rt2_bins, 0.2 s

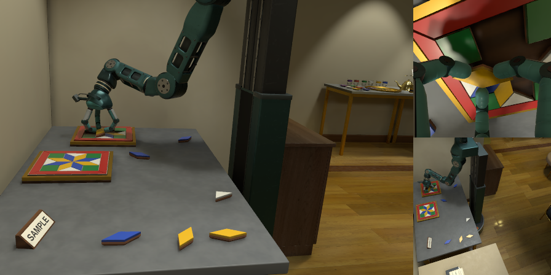R 415 -248 36, 0 -1 -100, -80 -60 0, 33, tips 0 -24 137, 21 12 136, -22 13 136. Base. Camera 420 1167 419, -28 -92 -27, -96 27 7

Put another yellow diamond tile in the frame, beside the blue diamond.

0 128 128 125 128 128 128 224 128 128 128 128 128 128 128 128 128 128 128 128
